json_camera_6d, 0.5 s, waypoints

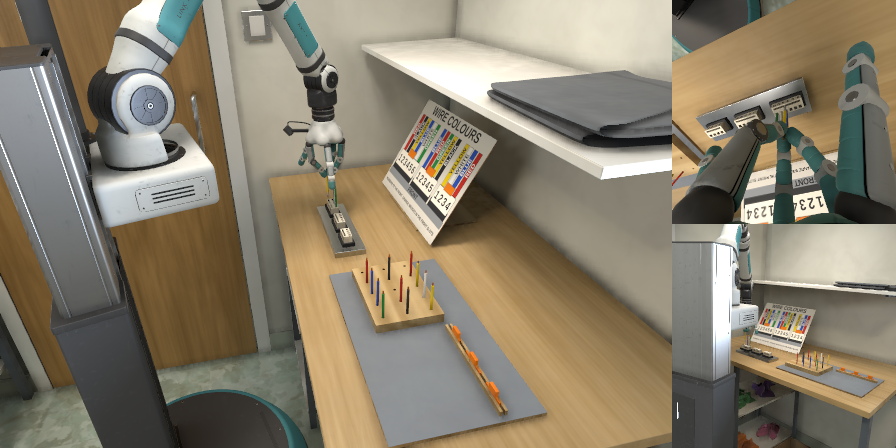R -26 -144 1286, 5 88 47, 89 -25 38, 1, tips 0 -7 146, 100 -33 140, 6 7 146, -6 8 148, -91 -30 144. Base. Camera 630, -4 -88 -48
{"arm": {"position": [-0.026, -0.144, 1.286], "rotation": [-0.458, -0.403, 0.793, 0.888, -0.254, 0.383], "gripper": 0.001, "thumb": [0.000, -0.007, 0.146], "index": [0.100, -0.033, 0.140], "middle": [0.006, 0.007, 0.146], "ring": [-0.006, 0.008, 0.148], "little": [-0.091, -0.030, 0.144]}, "base": [0.000, 0.000, 0.000]}

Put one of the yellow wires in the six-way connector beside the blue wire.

{"arm": {"position": [-0.015, -0.142, 1.306], "rotation": [-0.458, -0.409, 0.789, 0.888, -0.257, 0.382], "gripper": 0.000, "thumb": [0.000, -0.002, 0.143], "index": [0.100, -0.033, 0.140], "middle": [0.003, 0.003, 0.143], "ring": [-0.002, 0.000, 0.143], "little": [-0.089, -0.029, 0.145]}, "base": [0.000, 0.000, 0.000]}
